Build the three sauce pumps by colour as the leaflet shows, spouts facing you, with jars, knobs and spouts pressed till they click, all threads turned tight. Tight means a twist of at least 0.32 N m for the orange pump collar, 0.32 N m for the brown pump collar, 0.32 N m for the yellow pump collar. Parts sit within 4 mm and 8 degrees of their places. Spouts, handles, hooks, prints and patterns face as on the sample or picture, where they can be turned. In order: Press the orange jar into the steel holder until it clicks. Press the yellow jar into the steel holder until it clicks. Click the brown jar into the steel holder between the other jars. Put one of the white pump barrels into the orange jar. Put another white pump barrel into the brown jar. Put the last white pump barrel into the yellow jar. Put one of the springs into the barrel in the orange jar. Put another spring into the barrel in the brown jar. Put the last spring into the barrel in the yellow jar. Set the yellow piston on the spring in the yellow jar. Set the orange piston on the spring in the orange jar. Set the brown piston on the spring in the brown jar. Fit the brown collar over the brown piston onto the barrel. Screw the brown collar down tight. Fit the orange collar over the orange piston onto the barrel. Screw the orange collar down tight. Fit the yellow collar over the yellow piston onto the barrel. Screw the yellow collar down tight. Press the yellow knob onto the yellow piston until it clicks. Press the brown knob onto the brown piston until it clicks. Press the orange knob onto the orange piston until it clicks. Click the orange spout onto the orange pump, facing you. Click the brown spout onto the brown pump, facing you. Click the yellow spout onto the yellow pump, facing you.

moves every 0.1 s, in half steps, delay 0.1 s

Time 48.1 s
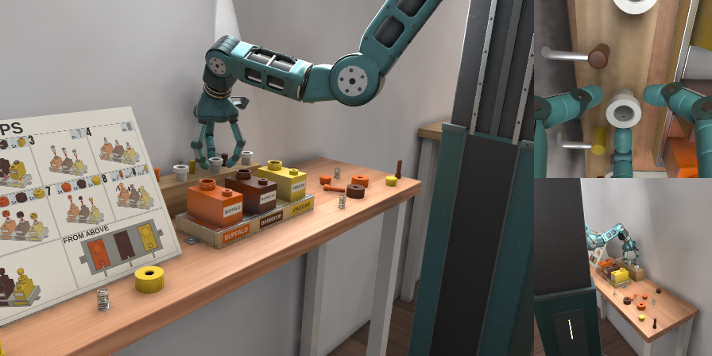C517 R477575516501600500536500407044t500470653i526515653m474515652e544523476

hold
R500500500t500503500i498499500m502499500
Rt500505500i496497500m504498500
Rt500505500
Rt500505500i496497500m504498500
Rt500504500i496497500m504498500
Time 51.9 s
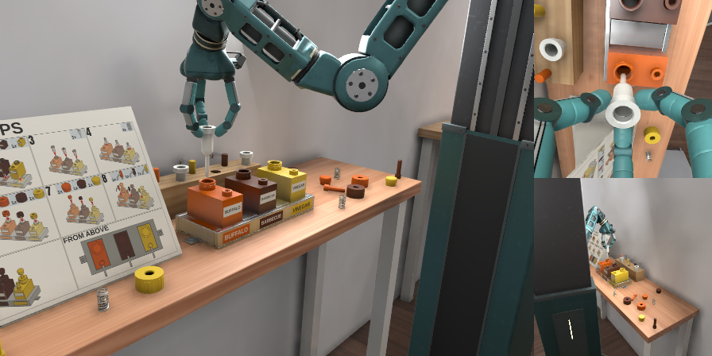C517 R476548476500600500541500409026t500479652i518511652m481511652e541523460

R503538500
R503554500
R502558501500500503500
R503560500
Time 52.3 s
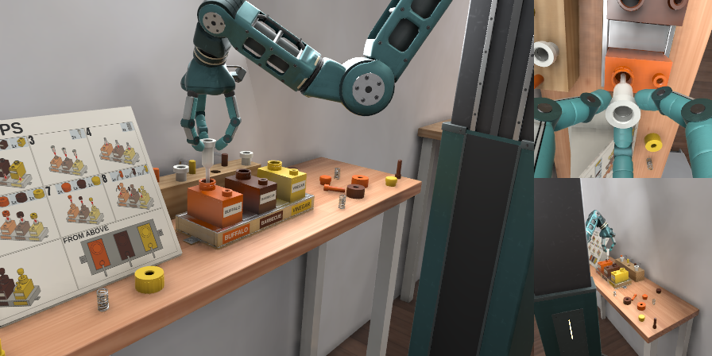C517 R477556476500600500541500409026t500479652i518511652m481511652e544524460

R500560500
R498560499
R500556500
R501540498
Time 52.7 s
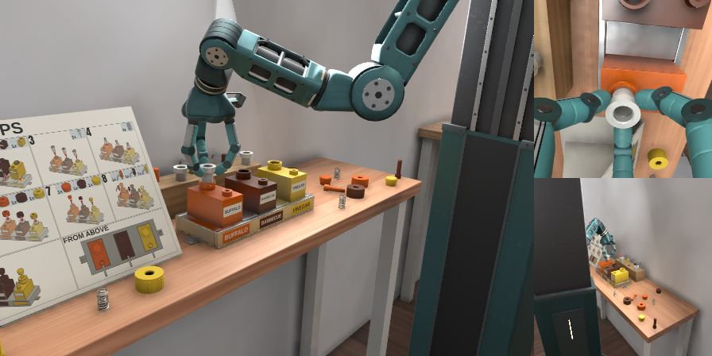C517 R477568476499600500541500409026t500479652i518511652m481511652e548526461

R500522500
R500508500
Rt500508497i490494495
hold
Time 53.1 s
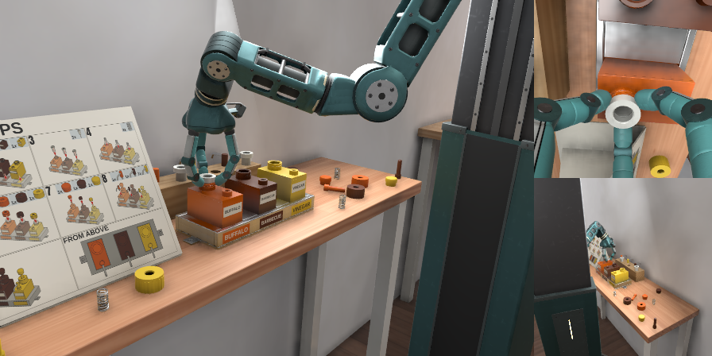C517 R477572475498600500541501409026t500479652i518511652m482511651e550526460

Rm510494496
Rt500506498i492495497m507496497
R502502501t500502499i497498499m503498499
R502500501t500499500i501500500m499500500
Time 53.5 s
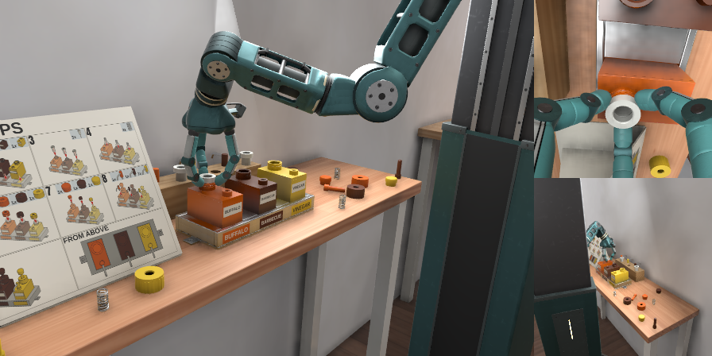C517 R477572475498600500541500409026t500479652i518511652m481511651e550527461

Rt500499500i501501500m499501500
Rt500498500i502501500m498501500
Rt500498500i502501500m498501500
Rt500494500i505503500m495503500
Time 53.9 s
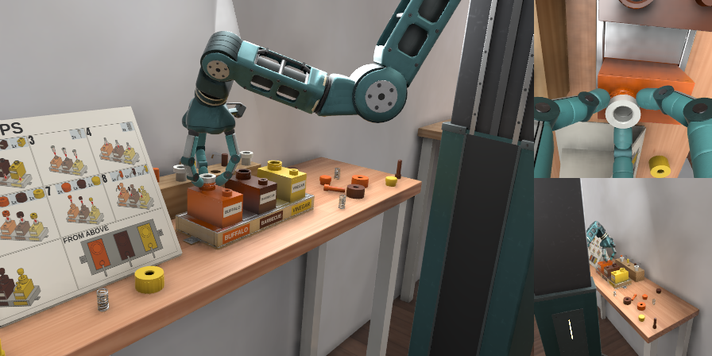C517 R477572476499600500541500409030t500477652i520512652m480512651e550527461

Rt500494500i505503500m493504501
R500492500
R498476499m498501500
R496460502t500499500m500500501
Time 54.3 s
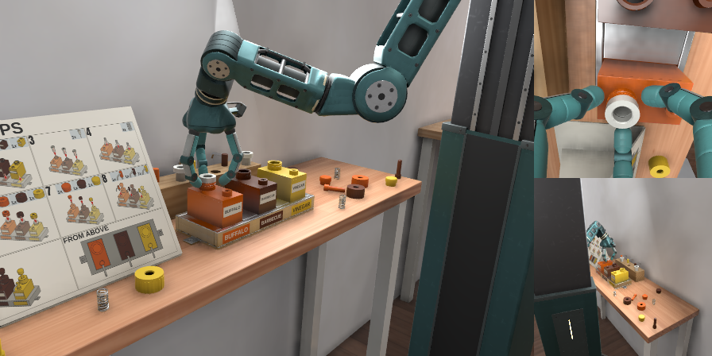C517 R477571476499600500541500409043t500471652i525514652m473515652e550527461

R489456512501502498500m501500500
R479466532501506498500
R461480556501508498500i501500500
R447494575501510498500
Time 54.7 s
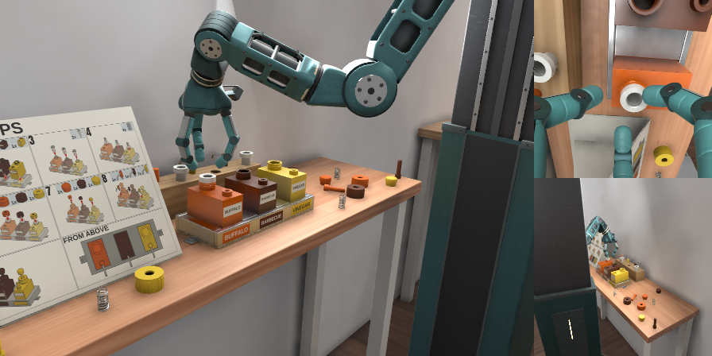C517 R474564480499600500539500408043t500470652i526515652m474515652e545525461

R441504583500510500500
R445514577500508500500
R460522557500506500500
R476524532502504501500
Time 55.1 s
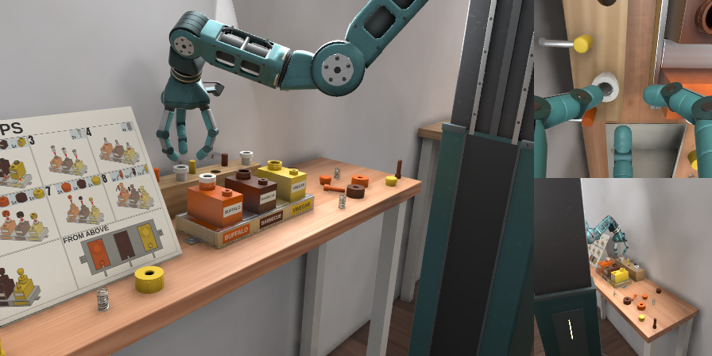C517 R462565495501600500533500406044t500470652i526515652m474515652e534517468

R490514513
hold
hold
hold
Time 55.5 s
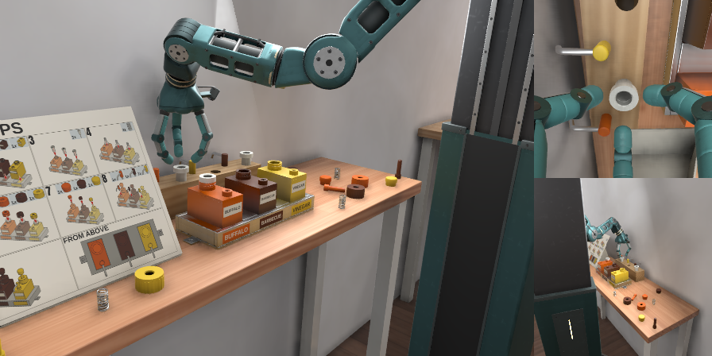C517 R460567498500600501532501405044t500470652i526515652m474515652e531515470

R501512498
R500520497
R500526497498500499500
R498524499
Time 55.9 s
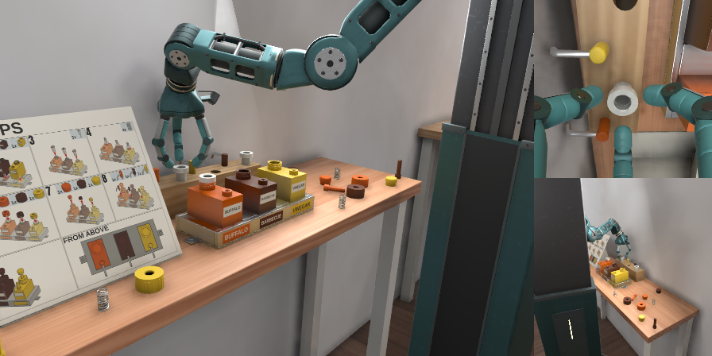C517 R460570498500600501532501405044t500470652i526515652m474515652e531515470

R500522500
R500516500
R502510501
hold
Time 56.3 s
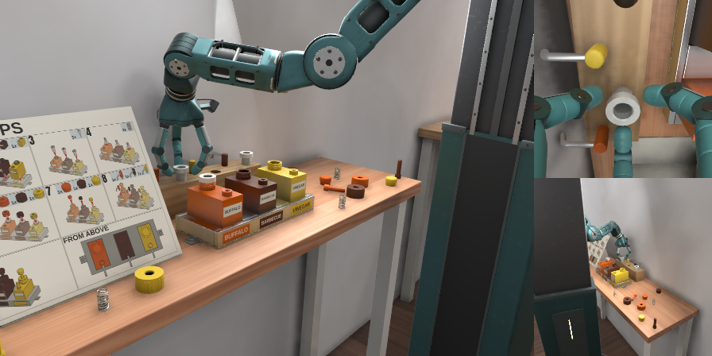C517 R460574498500600500532500405044t500470652i526515652m474515652e531515470

R500500500
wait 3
Rt500504500i496498500m504498500
hold
Rt500504500m504498500
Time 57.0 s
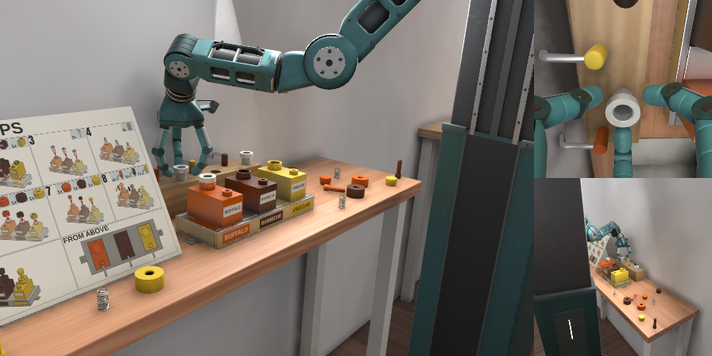C517 R460574498500600500532500405043t500471652i526515652m474515652e531515470

Rt500504500i496498500m504498500
Rt500504500i496498500m504498500
Rt500500501i499500500m501499500
Rt500504499i494497498m506496498
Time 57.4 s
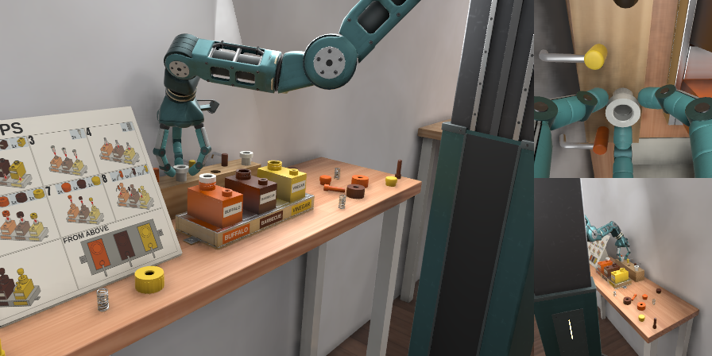C517 R460574498500600500532500405032t500476652i521512652m479512652e531515470

Rt500509496i487493494m513493494
Rt500515493i481489490m519489490
Ri483490491
hold
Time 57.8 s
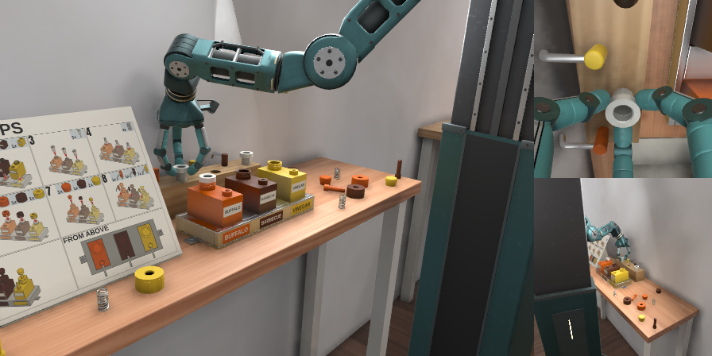C517 R460574498500600500532500405026t500478651i519511651m482511652e531515470

hold
R500484500
R500466500
R500438500
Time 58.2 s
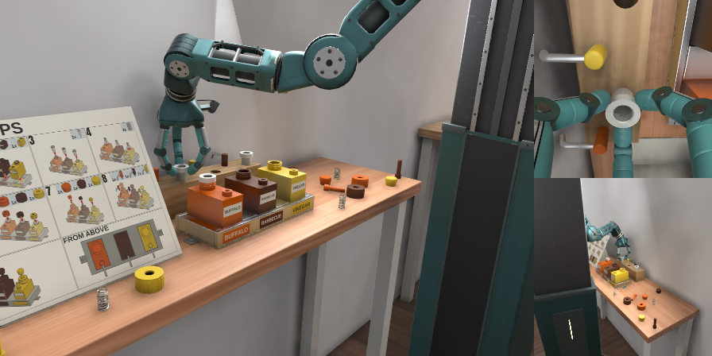C517 R460573498500600500532500405026t500479651i518511651m482510652e531515470

R500420500
R501414498
R506418499502500501500
R522434497
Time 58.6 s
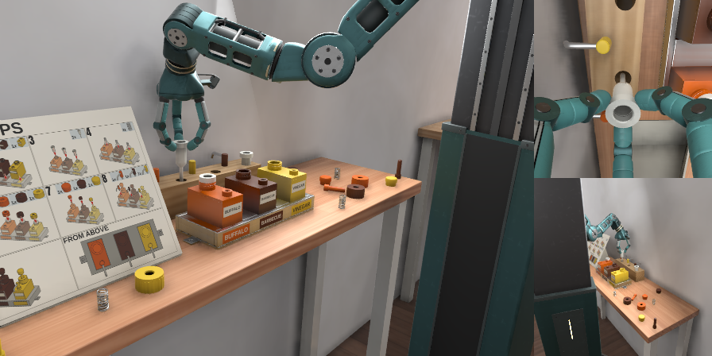C517 R460559498500600500532500405026t500479651i518511651m482510652e530514470

R542450494
R569464491498498499500
R589468491498496499500
R602476491498496499500
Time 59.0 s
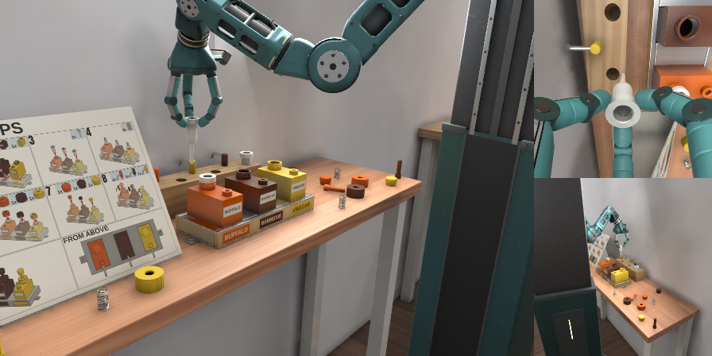C517 R468547497499600501532501405026t500479651i518511651m482510652e534517470

R602482491500496497500
R586494492500496497500
R566506495500496497500
R540520497
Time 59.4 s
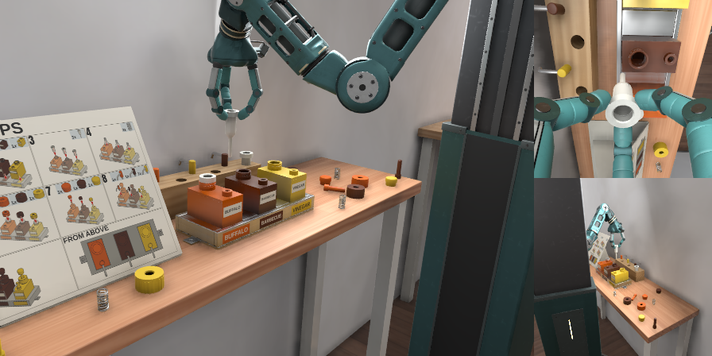C517 R488543495499600500535501406026t500479651i518511651m482510651e547525468

R518528499
R504522498
hold
hold
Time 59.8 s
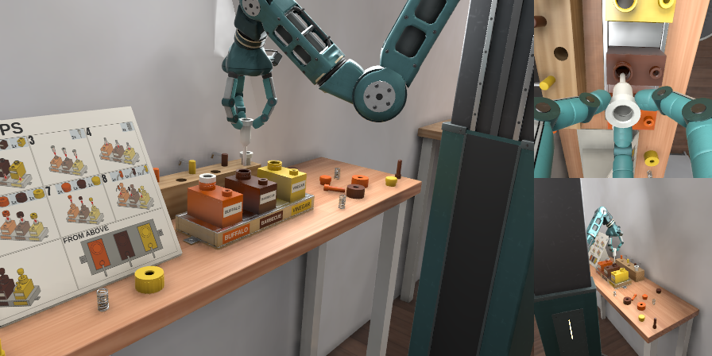C517 R494548495500600500536500407026t500479651i518511651m482510652e553528467

hold
R499518502
R499538502497498500500
R500554500
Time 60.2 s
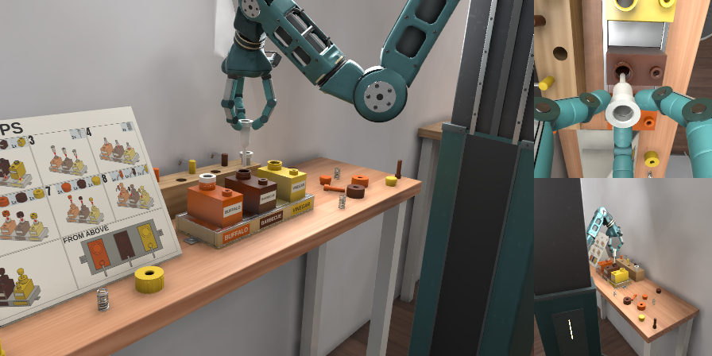C517 R493549495500600500536500407026t500479651i518511651m482510652e553528467

R500558500499500502500
R500560500
R501560498
R501560498
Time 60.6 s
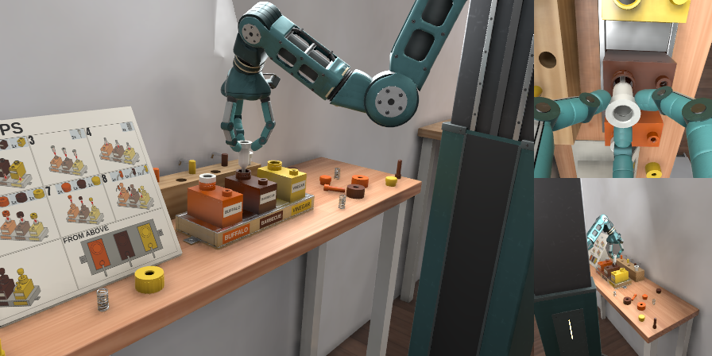C517 R493561495500600499536499407026t500479651i518511651m482510652e559530466

R500558500
R500540500
R500522500t500512495
R500508500
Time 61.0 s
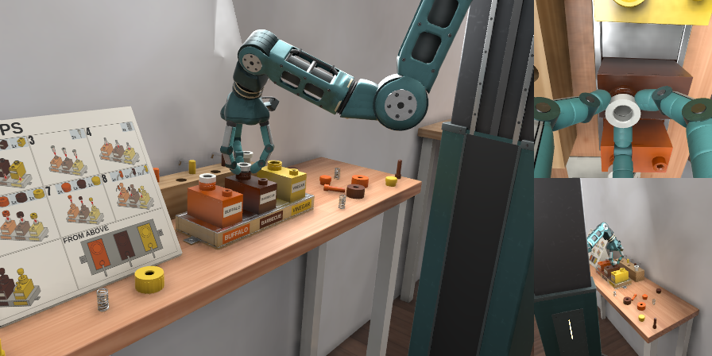C517 R493572495500600499536499407026t500479651i518511651m482510651e562531466

hold
hold
R500502500t500506498i491495496m509495496
R502500501t500499500i499500500m501500500
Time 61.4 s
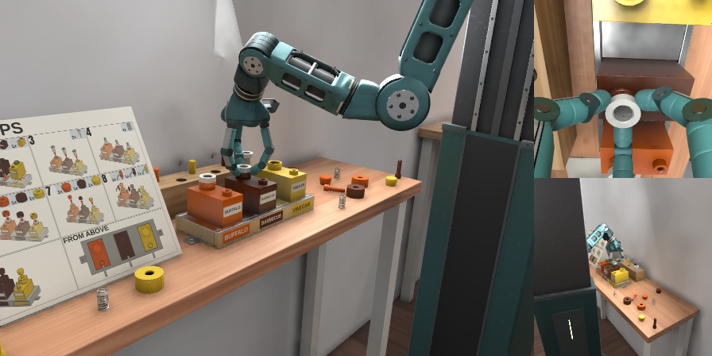C517 R493572495499600499537499407026t500479651i518511651m482510651e562531465

R502500501i501500500m499500500
Rt500499500i501501500m499501500
R500500500t500498500i502501500m498501500
Rt500497500i502501500m498501500
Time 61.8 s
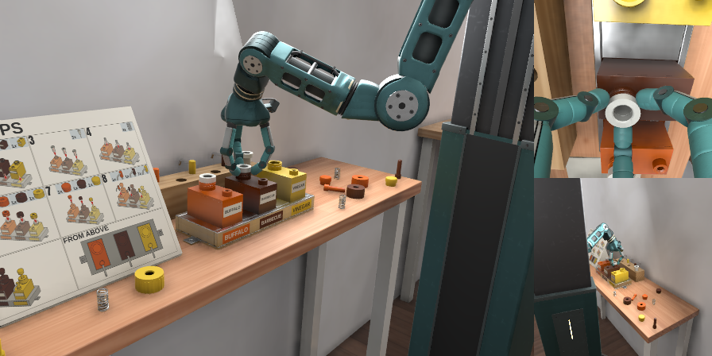C517 R493572495499600499536499407029t500477652i520512652m481511652e562531465

Rt500494500i505503500m494503500
R500492500m494503501
R500476500i504502501
R499462504t500499501
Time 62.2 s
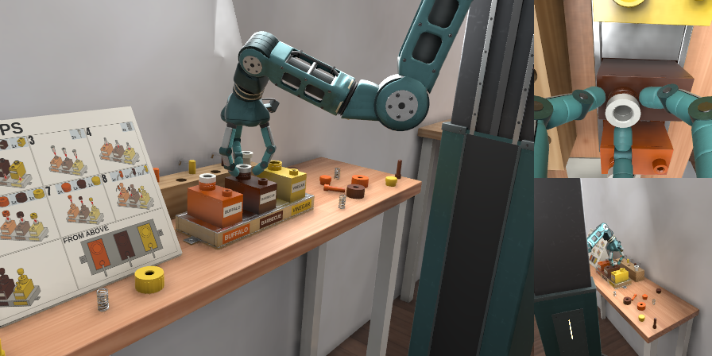C517 R493571495500600499536499407039t500471652i524514652m476514652e562531466

R501458516500498500500t500499501
R500464537
R499476564503498500500
R500486590503496500500
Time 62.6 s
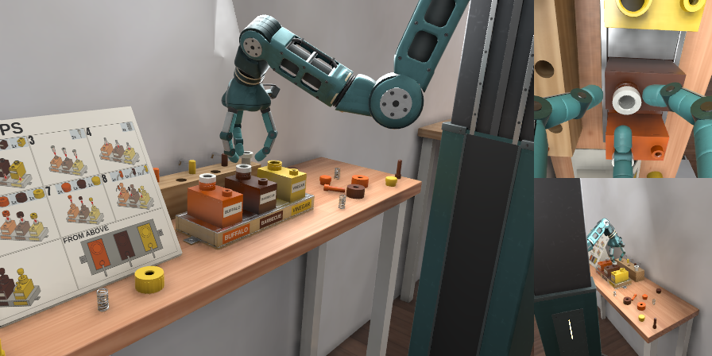C517 R493564498500600499537499407044t500470653i526515652m474515652e560530467

R501498606
R500504610500496500500
R502512608
R502518594502496501500
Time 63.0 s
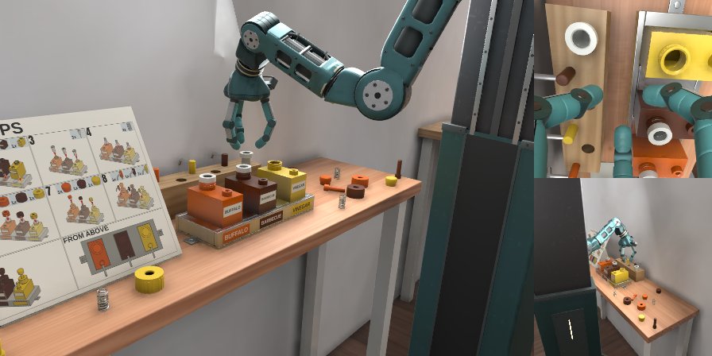C517 R493563518500600500539500408044t500470653i526515653m474515652e556528475

R501524568
R500522540502496501500
R501514516
hold
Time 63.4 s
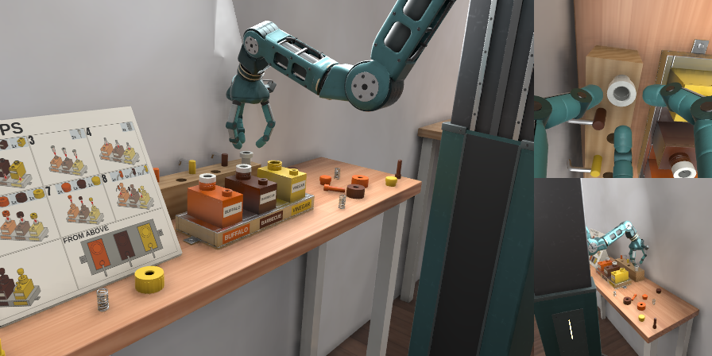C517 R493567533500600500542500409044t500470653i526515653m474515652e553526481

hold
hold
hold
R498510499
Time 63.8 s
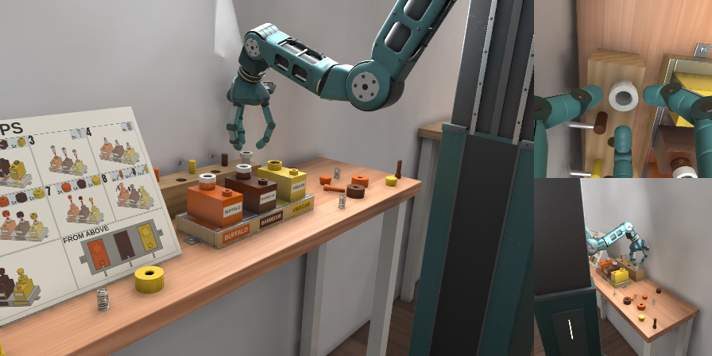C517 R493568534500600500542500409044t500470653i526515653m474515652e554526481

R498520499
R500526497
R501524498
R500520500
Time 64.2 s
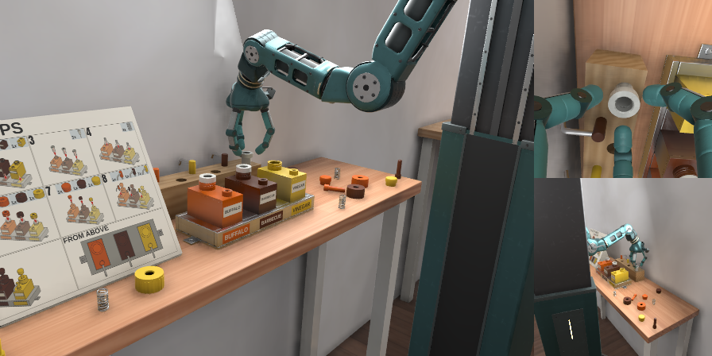C517 R493571533500600500542500409044t500470653i526515653m474515652e554526481

R502516501
R500510500
hold
hold
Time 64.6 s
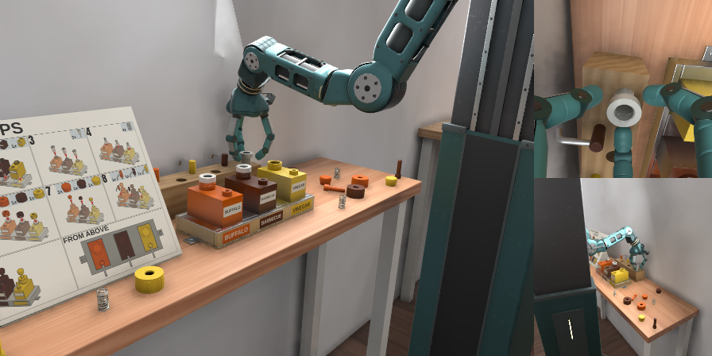C517 R493574534500600500542500409044t500470653i526515653m474515652e555526481

hold
Rt500506500i496497500m504498500
hold
Ri496497500m504497500
Rt500504500i495497500m504497500
Rt500503499i497498499m503498499
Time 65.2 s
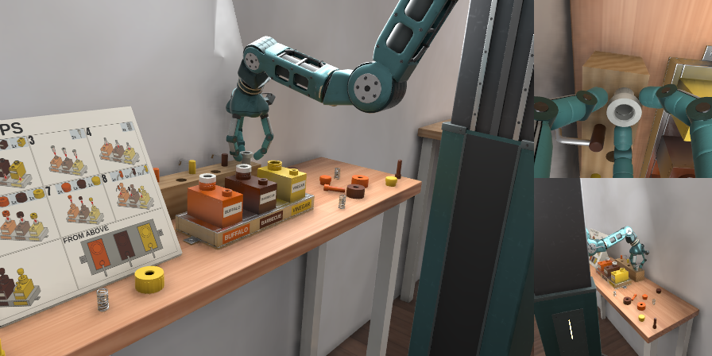C517 R493574533500600500542500409035t500475653i522513653m477513652e555526480

Rt500508497i491495496m509495496
Rt500502499i498499499m502499499
Rt500506498i493496497m507496497
Rt500510496i487492494m513493494
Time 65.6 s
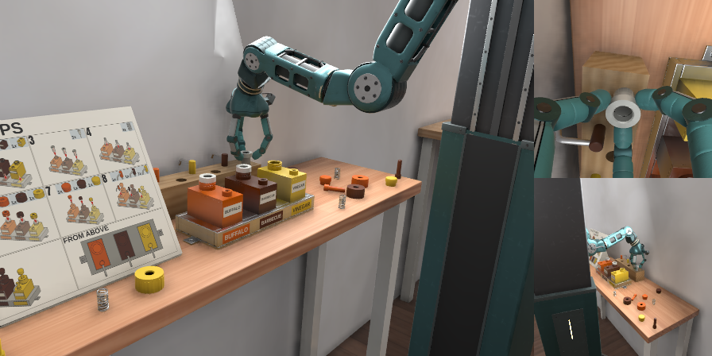C517 R493574533500600500542500409028t500478652i519511652m480511652e555526480

Rt500514494i482489491m518490491
hold
Rt500512495i484491492m515491493
Rt500511495i486492493m514492493
Rt500510496i487492494m513493494
Ri488493494m512493494
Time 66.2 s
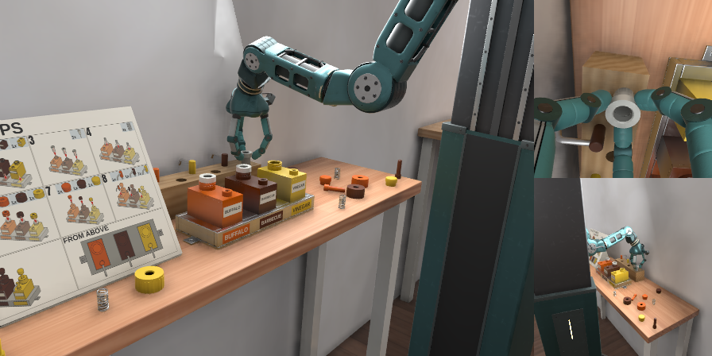C517 R493574533500600500542500409026t500479652i518510652m481511651e555526480

R500490500t500509496i488493495m511494495
R500474500i489493495
R500450500t500508497
R500424500m510494496
R501410498500502500500i489494495
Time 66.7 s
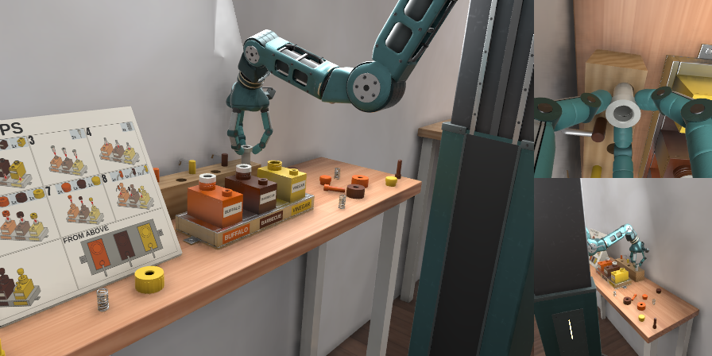C517 R493569533500600500542500409026t500479652i518511652m481511651e554526481

R501412498i490494495m509495496
R511426486498504499500t500507497
R525442469498506499500i491495496
R543456449500508500500m508495496
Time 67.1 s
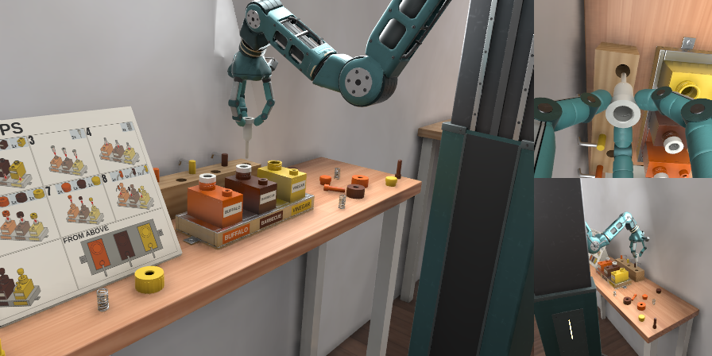C517 R494552532499600500541501409026t500479652i518511652m481511652e550524483

R557466433500510500500i492495496
R561474428498510499500
R556490435500508497500
R539508454500506497500i491494496
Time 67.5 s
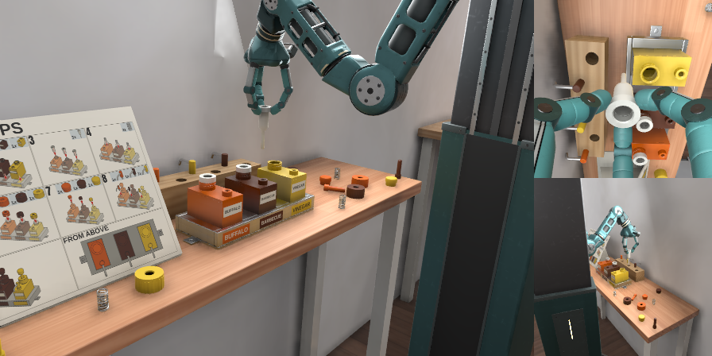C517 R504544520499600500535501406026t500479652i519511652m481511652e556527477

R521524476498504499500
R506524492m509495496
R501514498
hold
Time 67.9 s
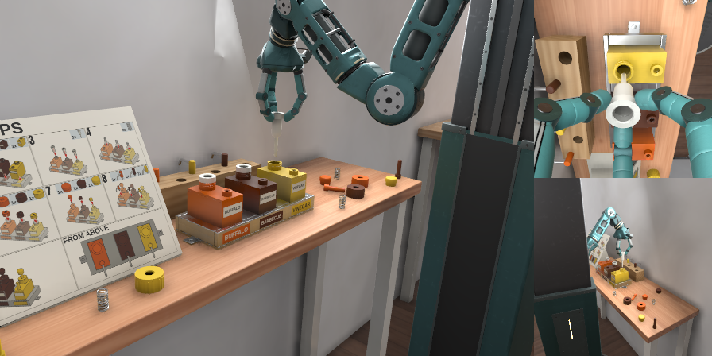C517 R510547514499600500532500405026t500479652i519511652m481511652e562530472

hold
R500500500
R500510500
R500530500
R503546500499500502500
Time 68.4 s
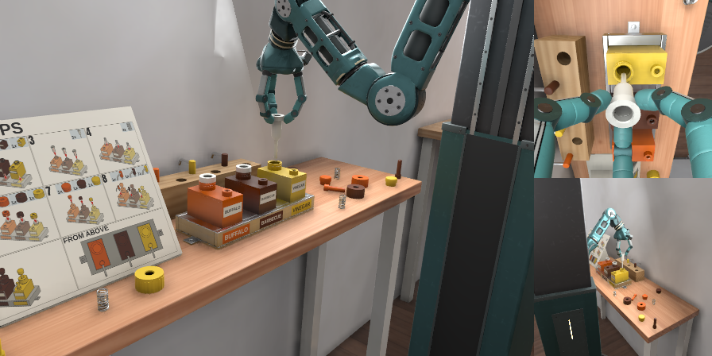C517 R510548514500600500532500405026t500479652i519511652m481511652e562530472

R503556500
R501560498
R500562500502500501500
R500560500
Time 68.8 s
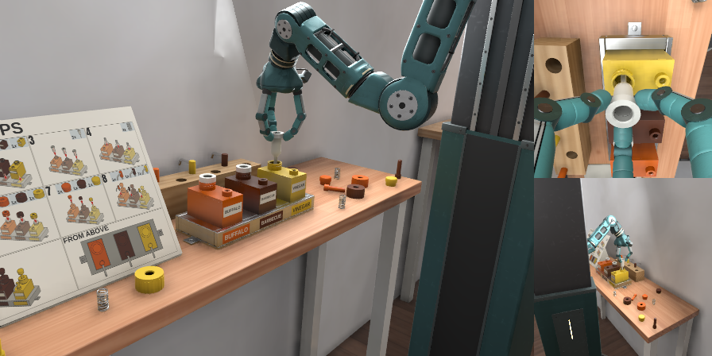C517 R510559514499600499532500405026t500479652i519511652m481511652e568532469

R500560500
R500550500
R501532498
R500514500
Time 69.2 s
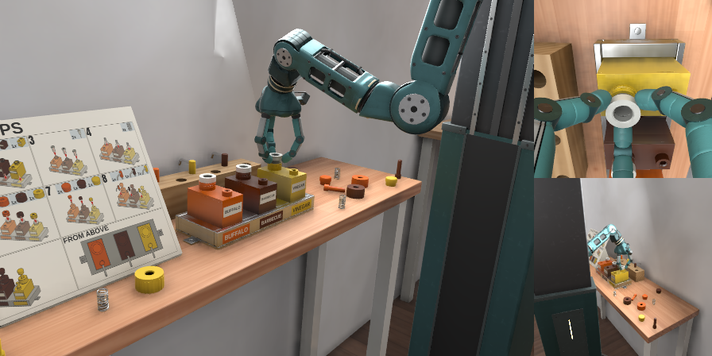C517 R510571514499600500532500405026t500479652i519511652m481511652e572532467

hold
Rt500508497i489493495m510494496
hold
Ri488493494m511494495
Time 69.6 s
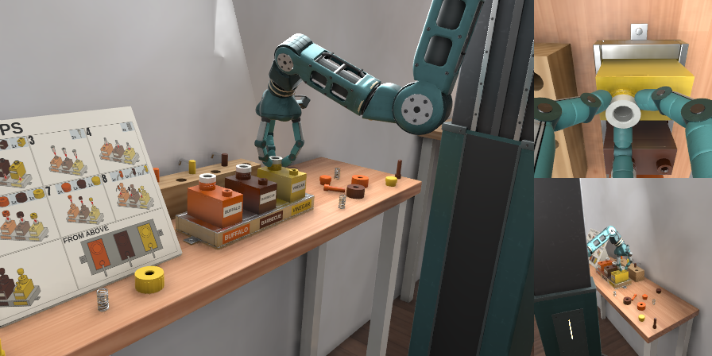C517 R510572514498600500532501405026t500479652i518511652m481511651e572532467

R500506500t500504499i494496498m506497498
R500502500t500499500i500500501m501500500
R500500500i501501500m499500500
Rt500498500i501501500m499501500
Rt500498500i502501500m498501500
